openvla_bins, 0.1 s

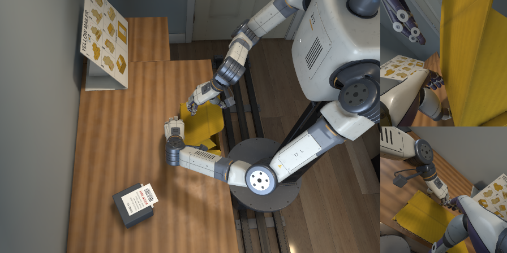R 64 -63 1224, 17 45 87, -98 15 12, 96, tips 15 -19 120, 21 104 125, 4 106 125, -12 107 122, -27 101 104. L -48 30 1339, -5 21 98, 1 98 -21, 60, tips 15 -9 125, 21 -84 126, 4 -84 125, -12 -85 122, -28 -87 109. Camera 1256, 5 -47 -88

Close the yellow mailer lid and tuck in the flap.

132 130 133 128 126 129 255 129 130 129 128 128 128 128 128 128 128 128 128 128 128 128 128 128 128 128 128 128 160 128 128 128 128 128 128 128 128 128 128 128 128 128 128 128
